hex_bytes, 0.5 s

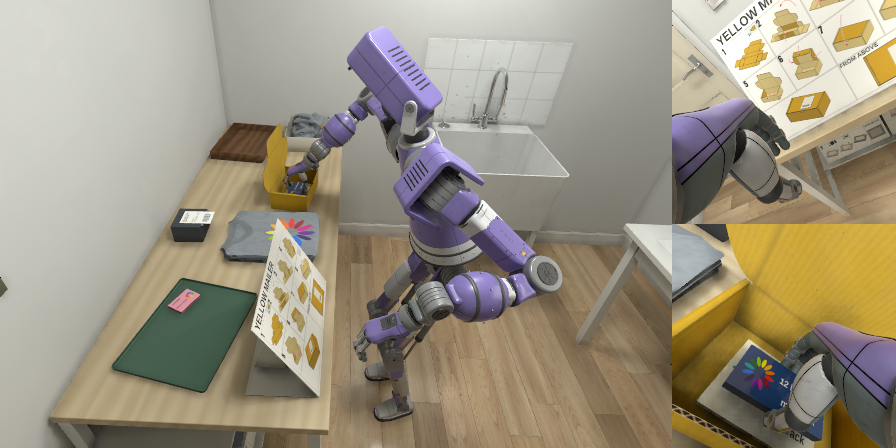R -151 957 1533, 0 100 0, -99 0 17, 53, tips 15 11 124, 21 79 125, 4 79 125, -12 79 122. L 120 873 639, -9 100 -1, 99 9 8, 41, tips 15 -19 124, 21 -75 125, 4 -75 125, -12 -75 122. Base. Camera 1796, 2 60 80, 100 -3 0

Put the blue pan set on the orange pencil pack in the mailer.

80080080080080080040E7F165D83280A94581C7FD8DD80C8008C280380080080080080080093E800800800800800800800800800800800800800800800
